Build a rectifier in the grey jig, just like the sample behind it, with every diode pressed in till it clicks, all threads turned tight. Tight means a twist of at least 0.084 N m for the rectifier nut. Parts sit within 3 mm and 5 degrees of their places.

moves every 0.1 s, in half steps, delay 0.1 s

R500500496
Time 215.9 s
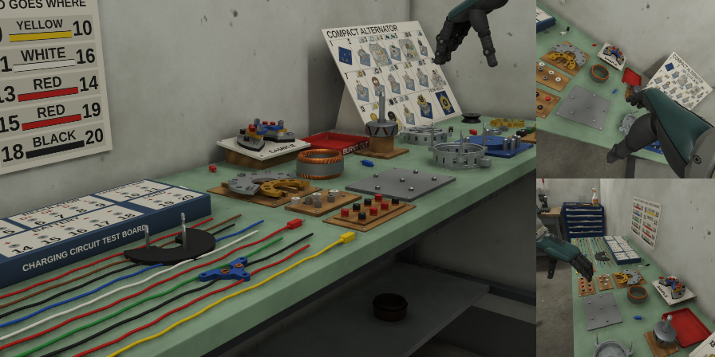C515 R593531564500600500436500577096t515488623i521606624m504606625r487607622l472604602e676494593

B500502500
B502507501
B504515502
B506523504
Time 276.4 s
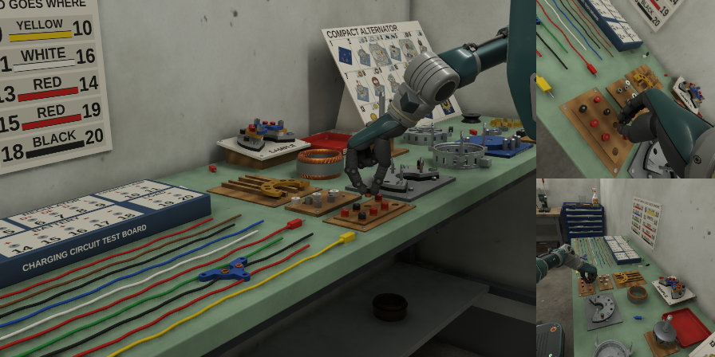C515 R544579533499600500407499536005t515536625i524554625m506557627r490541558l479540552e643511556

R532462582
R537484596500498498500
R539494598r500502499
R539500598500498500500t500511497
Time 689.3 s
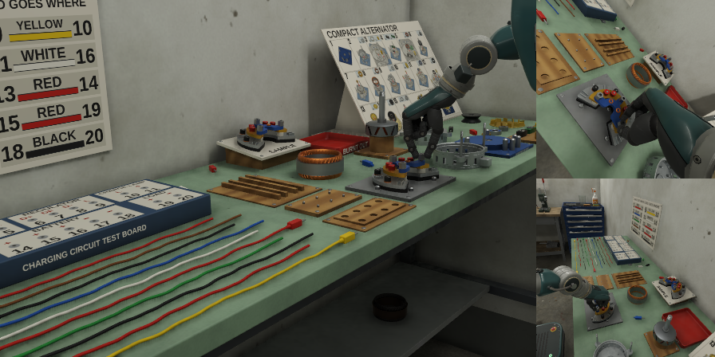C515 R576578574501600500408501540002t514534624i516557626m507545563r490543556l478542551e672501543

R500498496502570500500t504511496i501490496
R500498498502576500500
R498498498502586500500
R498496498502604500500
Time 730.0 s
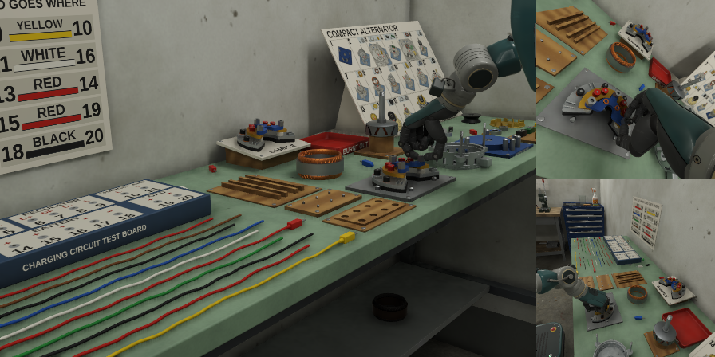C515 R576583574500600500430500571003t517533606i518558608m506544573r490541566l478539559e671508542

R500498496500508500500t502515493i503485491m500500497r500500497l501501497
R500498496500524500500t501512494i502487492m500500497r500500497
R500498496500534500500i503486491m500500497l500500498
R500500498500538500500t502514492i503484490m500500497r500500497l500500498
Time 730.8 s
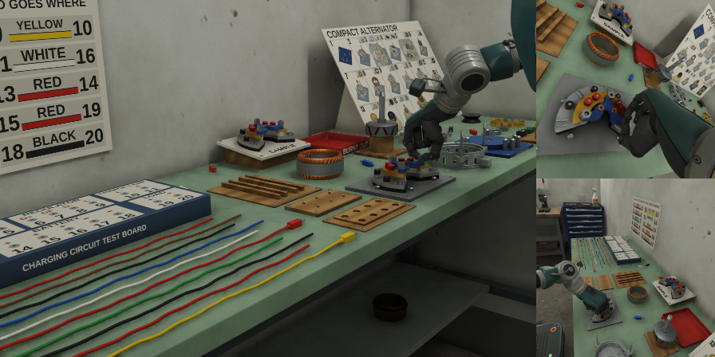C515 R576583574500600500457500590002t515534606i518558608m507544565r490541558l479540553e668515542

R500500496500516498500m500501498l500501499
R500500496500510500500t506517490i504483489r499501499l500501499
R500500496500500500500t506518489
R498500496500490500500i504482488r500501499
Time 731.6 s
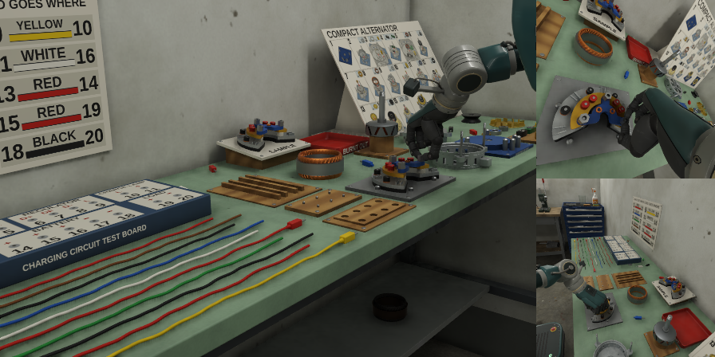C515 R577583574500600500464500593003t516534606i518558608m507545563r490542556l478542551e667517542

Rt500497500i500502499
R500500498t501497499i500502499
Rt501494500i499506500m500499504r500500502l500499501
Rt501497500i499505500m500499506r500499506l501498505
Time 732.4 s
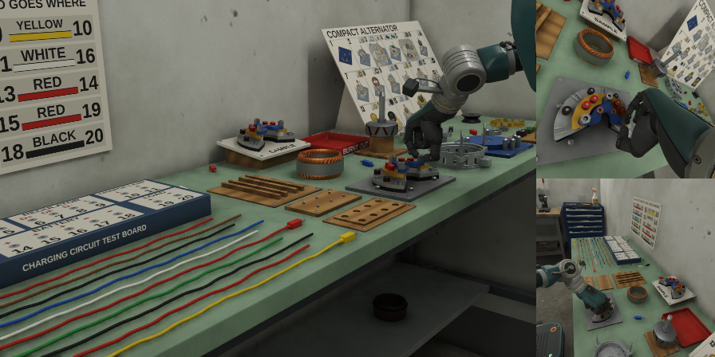C515 R576583574500600500464500593012t516528606i517566608m507544570r490540561l478540556e667517542

Rr500500502
Rr500500502
Rr500500502
R500498498500492500500r500500502
R500498498500478500500
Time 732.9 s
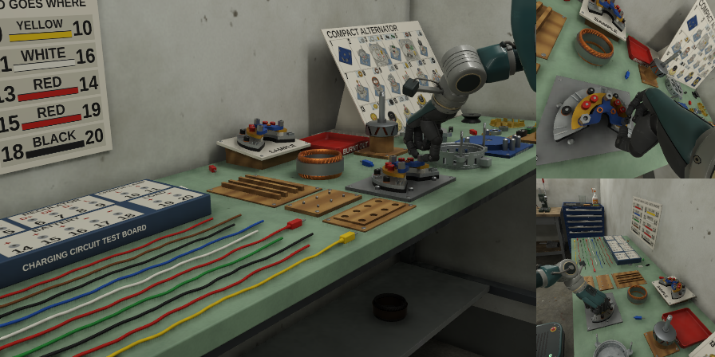C515 R576583574500600500463500593012t517528606i517566608m507544574r490540565l479539560e667517542

R500500496500462500500
R500500496500448500500
R498500494500440500500
R496500492500438500500
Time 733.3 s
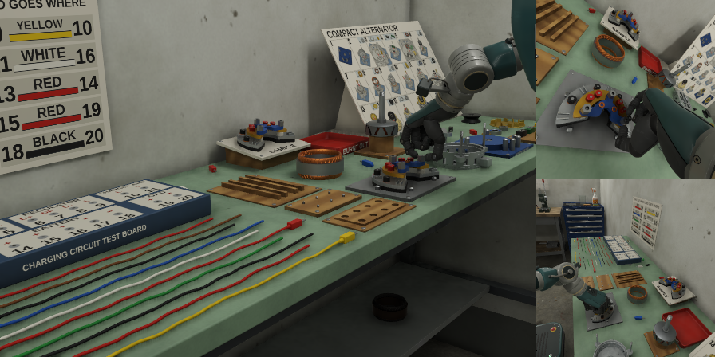C515 R577583575500600500437500578012t517528606i517567608m507544574r490540566l479539560e671509542

R493500490498444500500
R498500496500456500500
R500500498500472502500t500505500i501495500
hold
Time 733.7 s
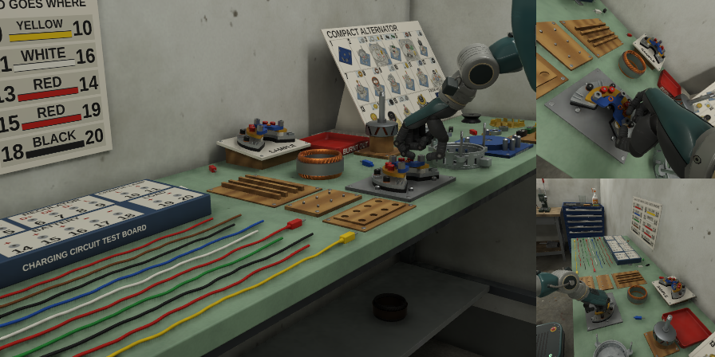C515 R576583574500600500413500550012t518528606i517566607m507544574r490540566l479539560e672506542

hold
Rt500502500i500495500
hold
Rt500502500i500496500
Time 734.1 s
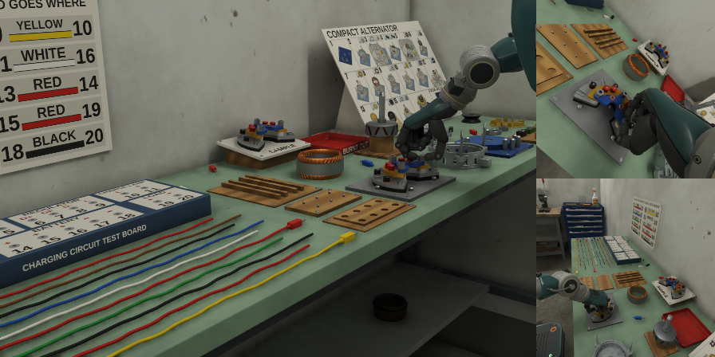C515 R576583574500600500412500548004t518533606i518560608m507544574r490540566l479539560e672505542

Rt500499500i500499500
Rt501506496i502493496m500500499r500500499l500501499
Rt502513493i503487492m500500497r500500497l500500498
Rt502518489i504482488l501500497
R500498496500508500500t502517490m500500497r500500497l501500497
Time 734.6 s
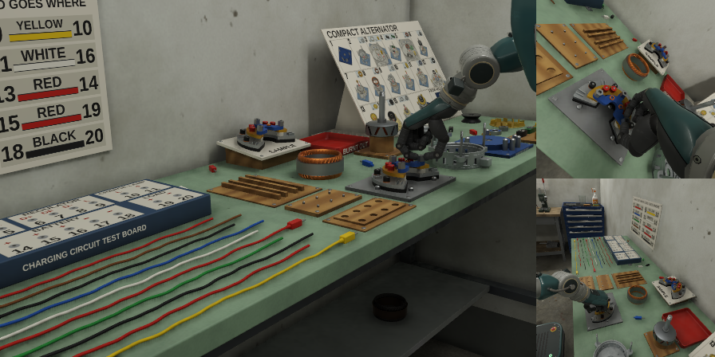C515 R576583574500600500412500548002t518535606i520558608m507544572r490540564l479539558e672505542

R500498496500522500500t501518490i502481488m500500497r500500497
R502498500502534500500m500500497r500500497l501500497
R502498500502538500500t503518489i504481487m500500497r500500497
R502500498500538500500m500500497r500500497l500500498
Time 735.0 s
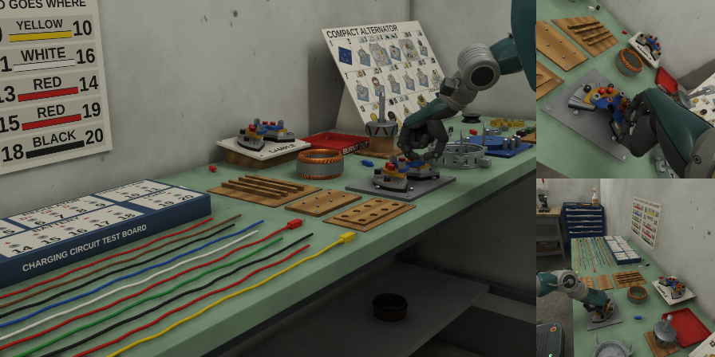C515 R576583574500600501424499565001t516535606i519558608m507544568r490540560l480539554e672507542

R502500498500534498500
R502498498500528498500t505519489m500500497r500501498l500501498
R502498498500522500500
R502498498500516500500
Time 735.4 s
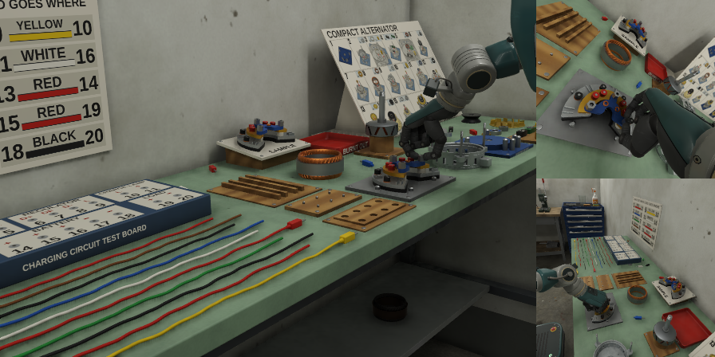C515 R576583574500600500439499579002t514534606i519558608m507544565r490541558l479540552e670511541

R502500500500510498500m500501498r499501499l500501499
R500500500500502498500
R502498500500492500500
R502498500500488500500t504510495i502490494
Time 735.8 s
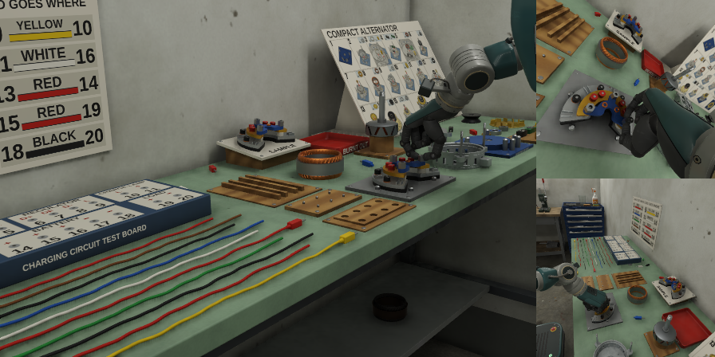C515 R576583574500600500440500580002t514534606i519558608m507545563r490541557l479541551e670511541

Rt499500500i500499500m500499501r501500500
Rt499499500i499501500l500499500
Rt499498500i499502500
Rt500497500i500503500
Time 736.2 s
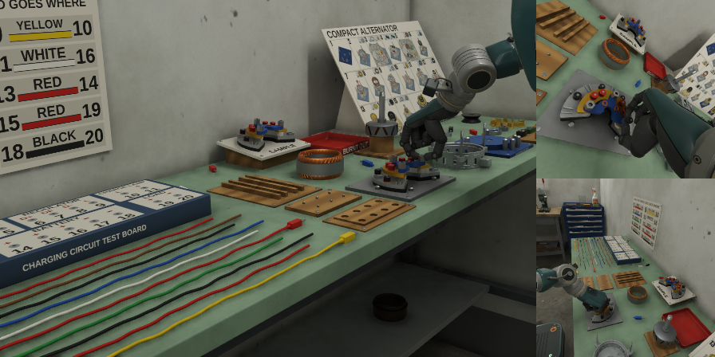C515 R576583574500600500438500578003t514533607i519559609m507544563r491541557l478540551e671510541

Rt500497500i500503500
Rt501494501i499507500m500500504r499499504l501500502
R498498496t502497500i498508500m500500506l500500504
Ri498508500m500500506l500499504
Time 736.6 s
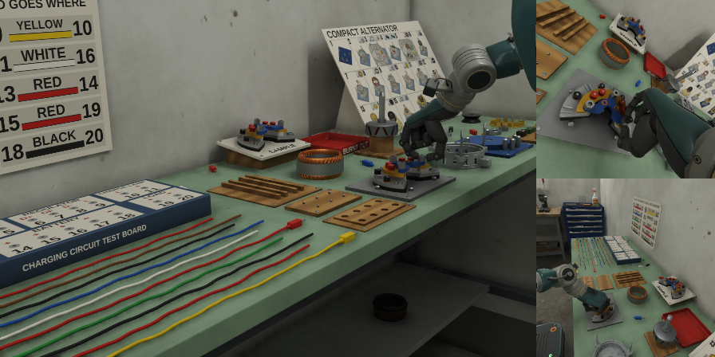C515 R577583574500600500438500578011t515527607i519562607m507544567r490540560l479540553e671511541

Rt502500499i498507500m500500506r500500505
Ri499501500m500500505l500500502
Rt501500500r500500504l501500502
hold
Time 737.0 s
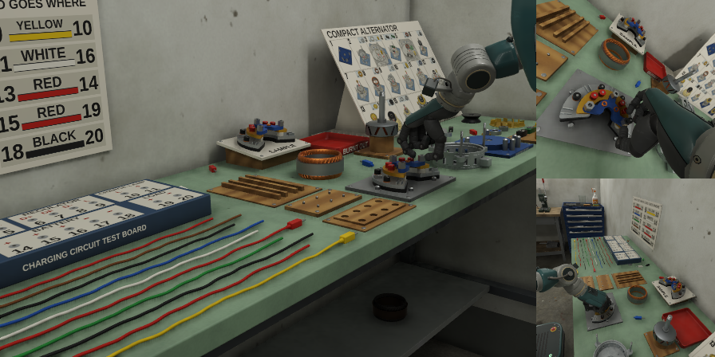C515 R576583575500600500438500578013t517528606i517568607m507544573r490540564l478539556e670511542

Ri500499500l500500502
Ri500498500l500500502
hold
hold
R502502496i500499500
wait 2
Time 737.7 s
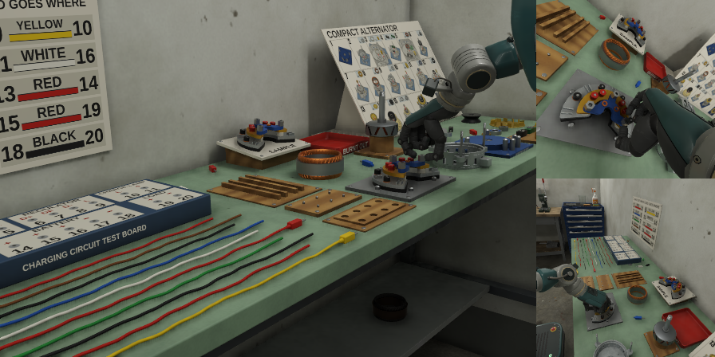C515 R576583574500600500438500578012t517528607i517566607m507544574r490540566l479539559e670510542

hold
R498486496500498500500
R496472496500492500500
R488474499500468500500
R482490497500444500500
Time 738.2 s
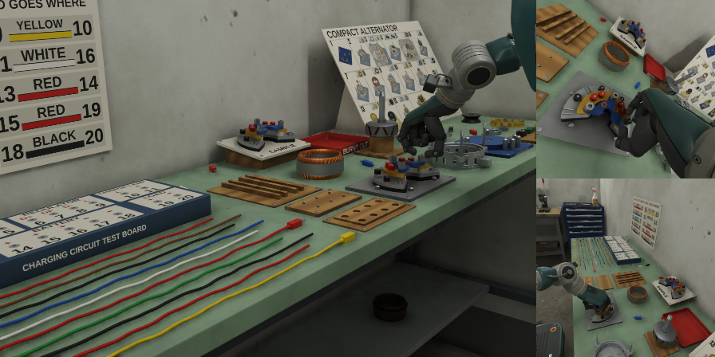C515 R576580574500600500436500577012t517528607i517566608m507544574r490540566l479539559e671509542

R478498499500434500500
R476498499500432500500
R474498499500430500500
R474498497500432500500
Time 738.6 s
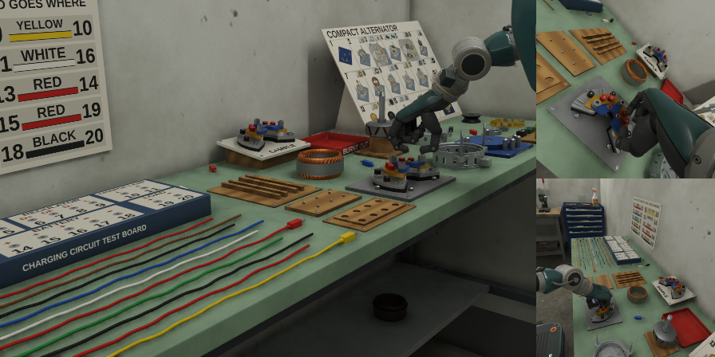C515 R572579574501600500409501542012t517528607i517566608m507544574r490540566l479539559e670508543

R476498497500430500500
R476498495500428502500
R474498495498428502500
R474498495500430500500e435540517
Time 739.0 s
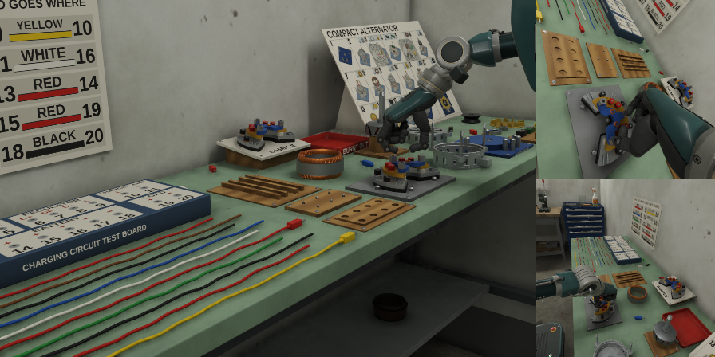C515 R566579575500600500401500486012t517528607i517566608m507544574r490540566l479539559e659518546

R478498497500440500500
R486498497500456500500
R494498496500476500500
hold
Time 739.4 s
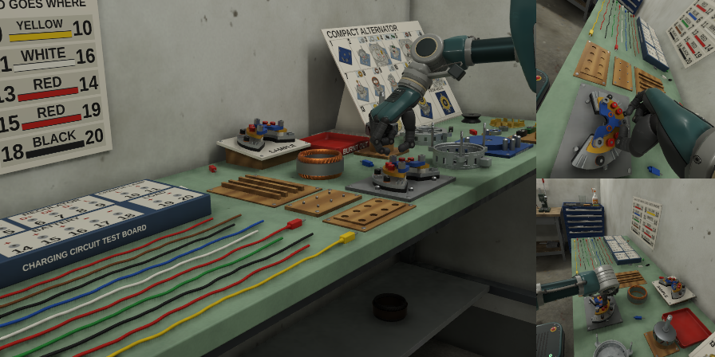C515 R561579575500600500414500449012t517528607i517566608m507544574r490540566l479539559e649523548

R500498498502498500500
hold
R500500498
R500506498
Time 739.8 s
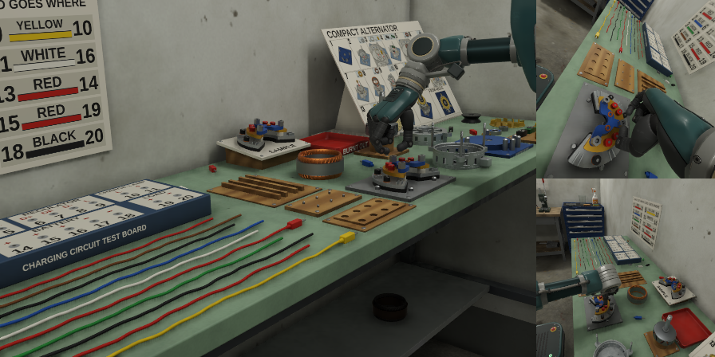C515 R561579575500600500415500447012t517528607i517566608m507544574r490540566l479539559e649523548

R500514498
R500518498
R500516500t500501500i500499500
R500510498t500505500i500495500
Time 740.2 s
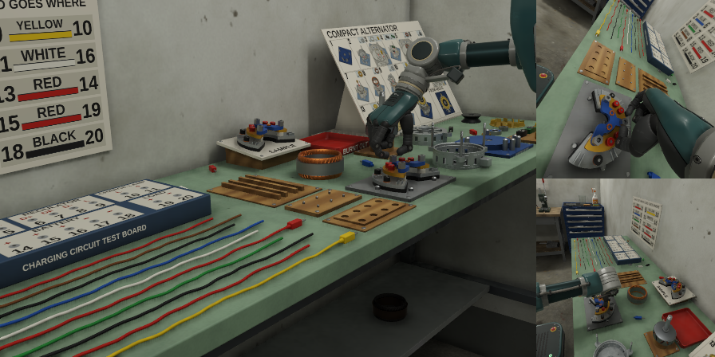C515 R561582575500600500415500448012t517528607i517566608m507544574r490540566l479539559e649524548

hold
R502500496i500495500
Rt500502500i500495500
Ri500495500
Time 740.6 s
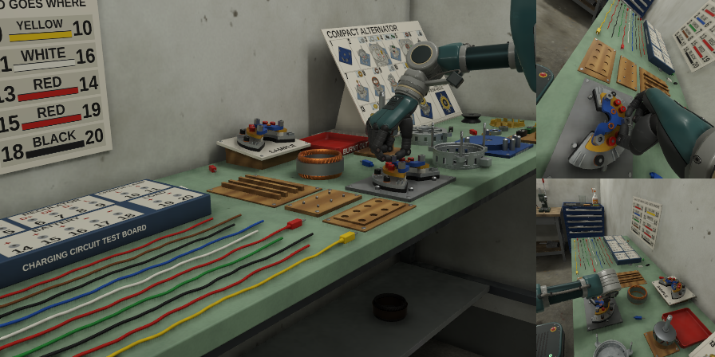C515 R561583575500600500415500448005t517532607i518560608m507544574r490540566l479539559e648524548

Rt500502500i500497500
Rt500499499i500498499
R500500498t501507496i502491495m500500498r500500499l500500499
Rt502515491i503485490m500500497r500500497l501500497
R500498498500502500500t503518490i504482488m500500497
R502498496500516500500m500500497r500500497l501501497
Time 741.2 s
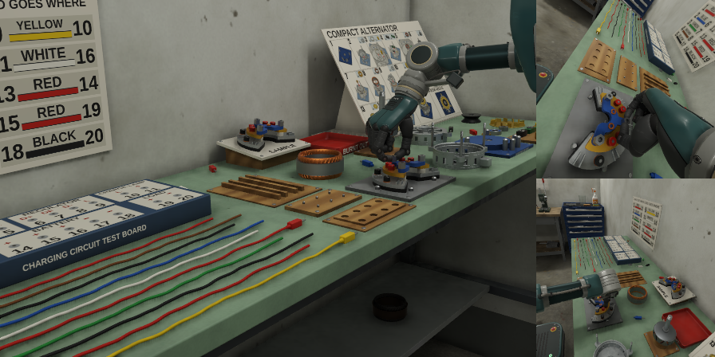C515 R561583575500600500415500448002t518534606i519558608m507544572r490540564l479539557e648524548

R502498494500536500500t502519489i503481487m500500497r500500497l501501498
R502498494500558500500m500500497l500500498
R502500494502576500500m500500497r500500497l500500498
R502500494502582500500
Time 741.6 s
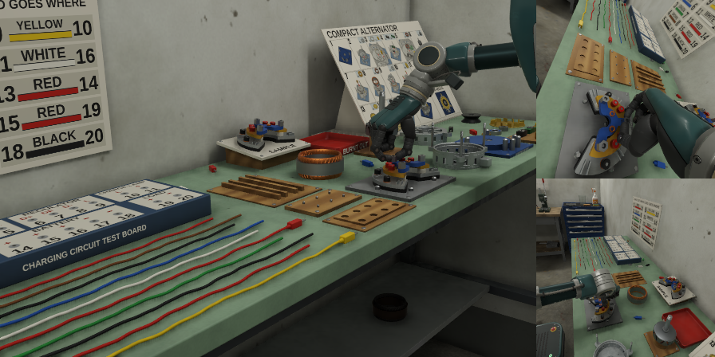C515 R561583575500600500405500470002t518534606i519558608m507544568r490540561l479540555e654522547

R502500494500578500500m500500497r500501497l500501498
R500500494500576500500e521504487
R500500494500578500500m500500497r500501498l500501498e515536477
R500500494500582500500
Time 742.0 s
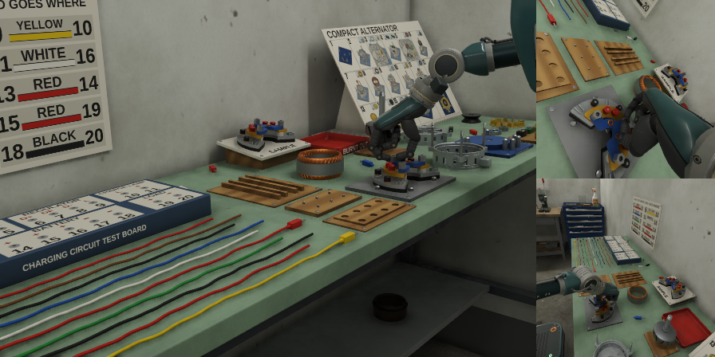C515 R562583575501600500406500533002t517534606i519558608m507544565r490541558l479541552e662521543

R500500496500586500500
R500500496502586500500m500501499r500501499l500501499
R500498496502580500500
R500498496502574498500
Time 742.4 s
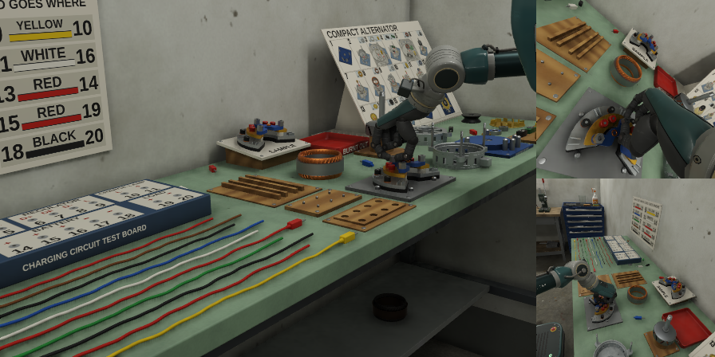C515 R562583575500600500436500576002t516534606i519558608m507544563r490541557l478541551e660529541

R500498496500566498500i504480486r499502499
R500498496500558498500
R500498496500548500500
R500498494500542500500
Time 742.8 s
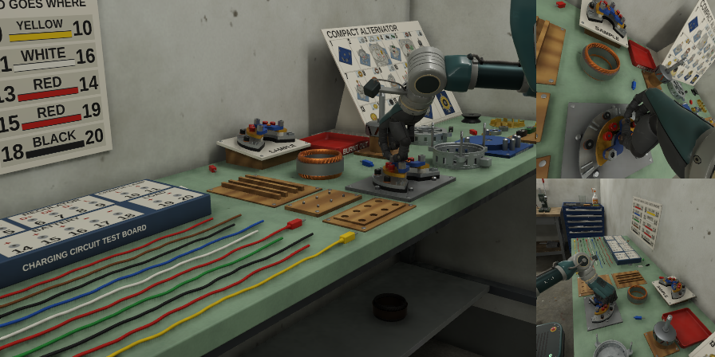C515 R562583575500600500478500598002t514534607i519558609m507545563r490543556l478542550e650540538

R502498496500532498500t508519488
R502498496500522498500
R502500496500512498500
R502500494500506500500
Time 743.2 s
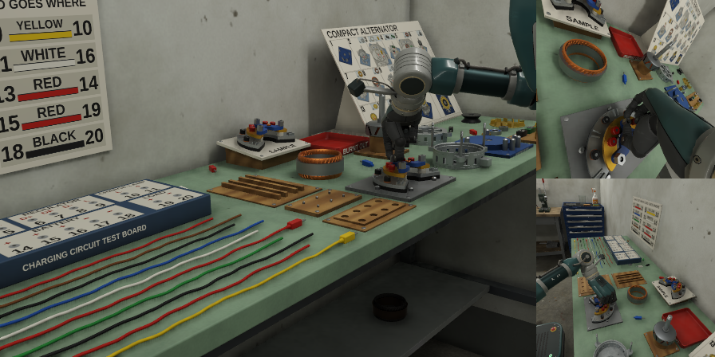C515 R562583575500600500502500600002t512534607i519558609m507545563r490543555l478542550e644545537

R502500494500498498500t510520488
R502498494500490498500t509516491i503483489
R502498494498490498500t504506497i501493496
R502500494498496500500t499500500i500501500
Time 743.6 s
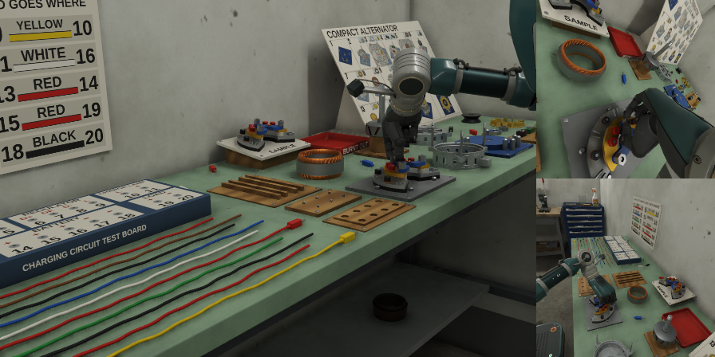C515 R562583575500600501498499600003t513534607i519558609m507545563r490543555l478542550e645544537

Rt499499500
Rt499498500i499502500
Rt500497500i500502500
R500498498t500495500i499506499m500500501r500499501l500500501
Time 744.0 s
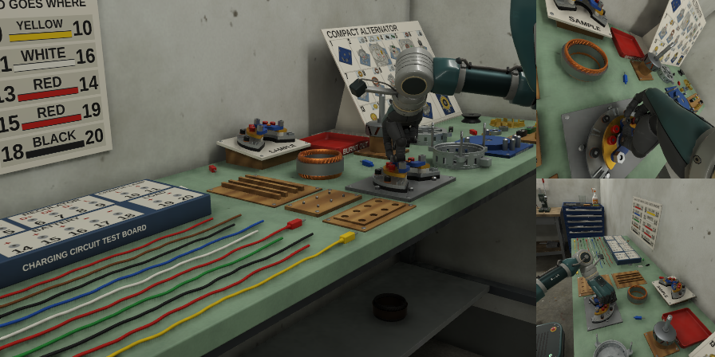C515 R562583574500600500498500600005t512533607i518560609m507545563r490543555l478542550e645544537

Rt503495500i499507499m500499505r500498504l500498504
Rt504497500i499504499m500499506l501497504
Rt505499500m500500506r500498506l501499503
Rm499500506r500500504l501498503
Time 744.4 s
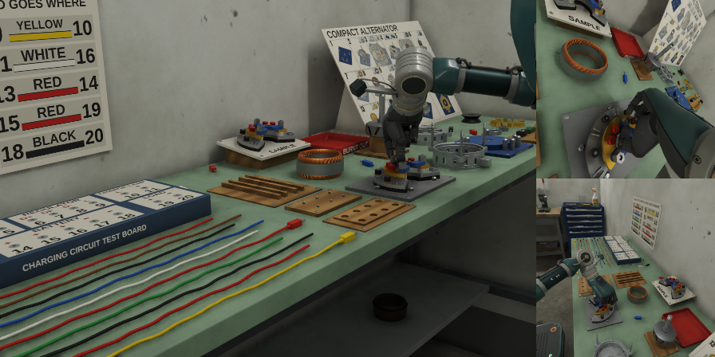C515 R562583574500600500498500600013t514528607i517567608m507544567r490541559l478540554e645544537

Rm499500505r500500504l501498503
Rr500500502l501499503
Rm500500502r500500502
Rr500500502
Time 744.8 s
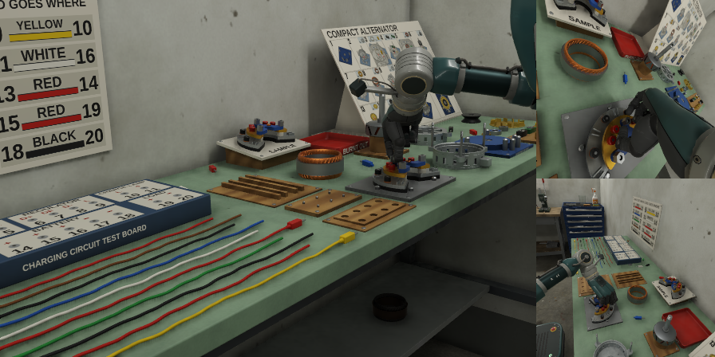C515 R562583574500600500498500600013t517528607i517567608m506544574r490541565l479538558e645544537

Rl500500501
hold
Rl500501501
R500498500
hold
R500498498
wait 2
R500498498500486500500
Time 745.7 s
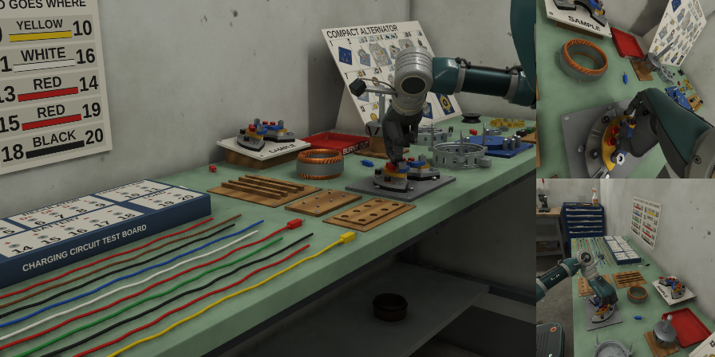C515 R562583575500600500498500600013t517528607i517567608m506544574r490541566l479539559e645544537

R500498498500470500500
R502498498502456500500
R502500498500446500500
R502500498500440500500
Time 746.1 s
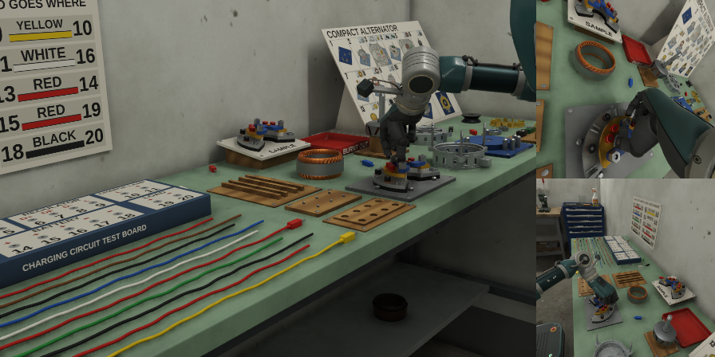C515 R562583575501600500473500596013t517527607i517567608m506544574r490541566l479539559e652538538

R502498500500442502500
R500496498500454502500
R500498498500468502500t500503500i500497500
R500498498500482500500t501505500i501495500
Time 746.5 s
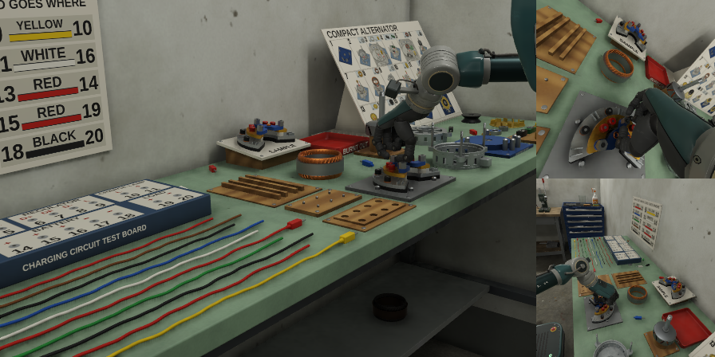C515 R562583575500600500440500580013t517528607i517567608m506544574r490541566l479539559e659531540

Ri501495500
Rt500503500i500495500
Ri500495500
Rt500497500i501495500
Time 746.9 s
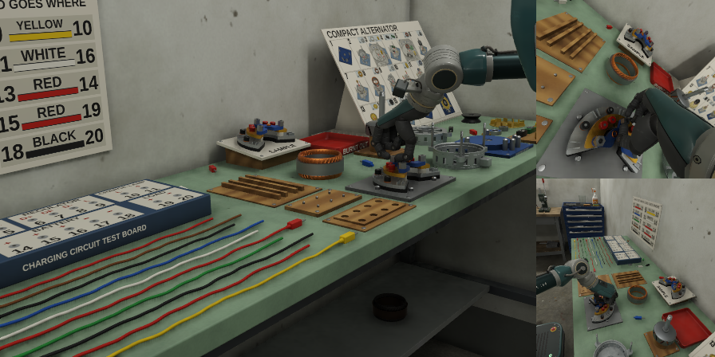C515 R562583575500600500435500576005t518532607i518561608m506544574r490541566l479539559e660530540

Ri501494500
Rt500502498i500496498
Rt501512495i502490494m500500498r500500498l500500498
Rt502519491i503485489m500500497r500500497
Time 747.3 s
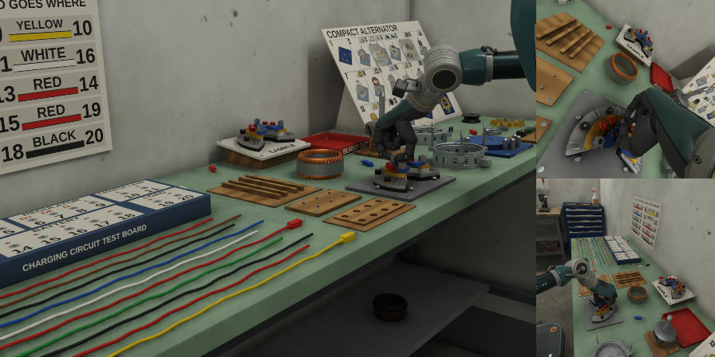C515 R562583575500600500436500577005t518530606i519557609m506544574r490541566l479539559e660530540

R500498496500502500500t502519490i503483488m500500497l501500497
R498500494500516500500t502520489i503481487m500500497r500500497
R498500492500530500500m500500497r500500497l501501498
R498500494500536500500m500500497l501501498
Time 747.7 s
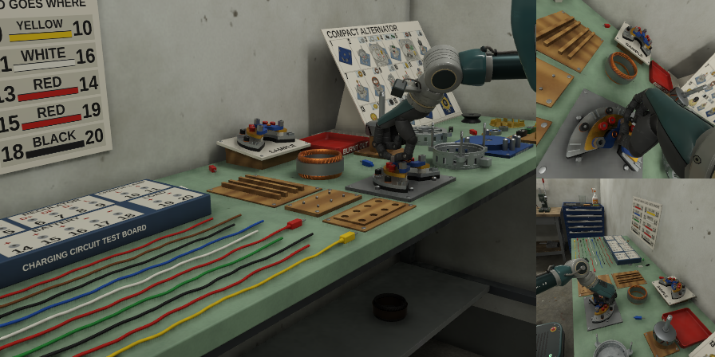C515 R562583575500600500442500581002t517534606i519557608m506544570r490541562l479539556e658533539

R500500494500536500500i504481486m500500497r500500497l500500498
R500500496500534500500m500500497l500500498
R500500496500530500500
R502500496500526500500t506519488m500500497r500501497l500501498
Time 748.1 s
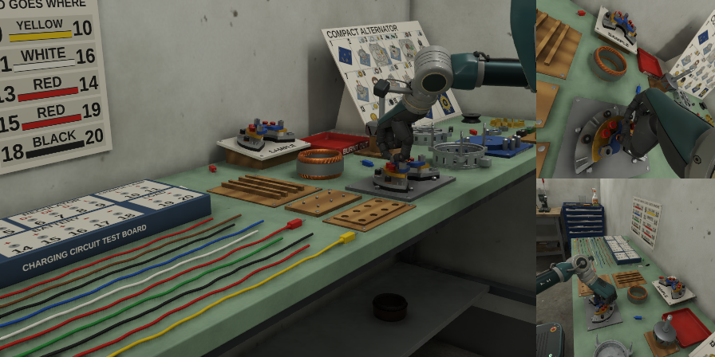C515 R562583575500600500464500593002t514534606i519557609m506544566r490541559l479540553e653538538

R502500496500520498500
R502500496500514498500
Rt508519488i504481486m500501498r500501499l500501499
R502500496500496500500
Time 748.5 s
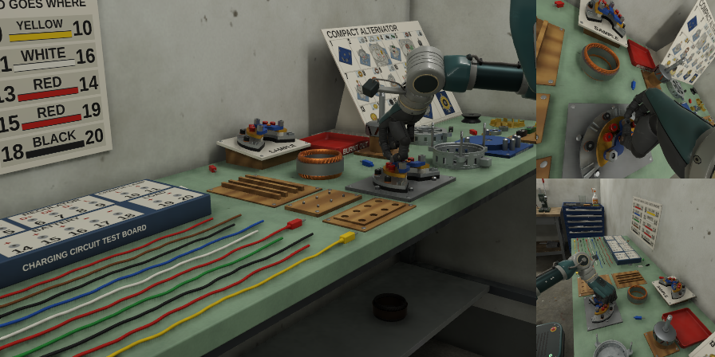C515 R562583575500600500475500597002t512534606i518558609m506544564r490541557l478541552e651540537

R502500496500488500500t507515491i503485490m500501499e510486505
Rt502505497i500494497m500499501
Rt499499500i499500500r500499500l500499501
Rt499498500i500501500
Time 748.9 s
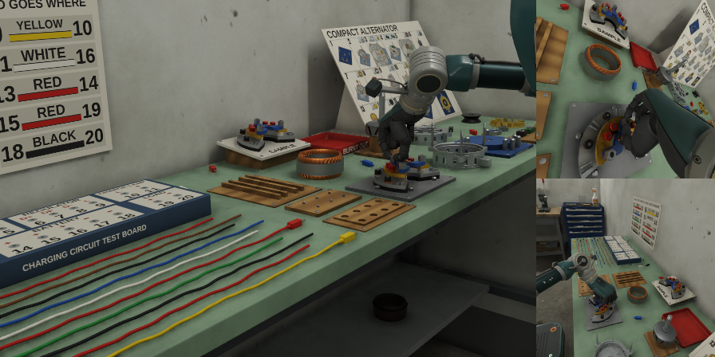C515 R562583575500600500471500596002t513534606i518558609m506545563r490542556l478542551e652539538

Rt500497500i500502500
Rt500497500i500502500
Rt500495500i499507499m500500502r500500502l501500501
Rt502496500i499507499m500500506r500500504
